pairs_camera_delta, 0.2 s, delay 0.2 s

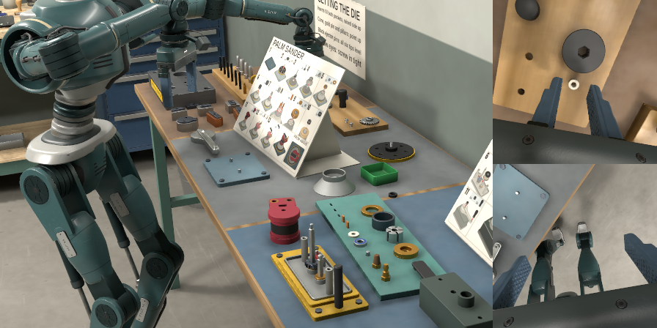R -156 -165 1879, 6 92 39, -40 38 -84, 110. L 204 -277 2618, 11 96 27, -92 20 -33, 30. Base. Camera 832, -6 -92 -39

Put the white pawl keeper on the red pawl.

R: position x=+0 y=+0 z=+0 | L: position x=+0 y=+6 z=+3 | base forward=+0 left=+0 turn_left=+0.0
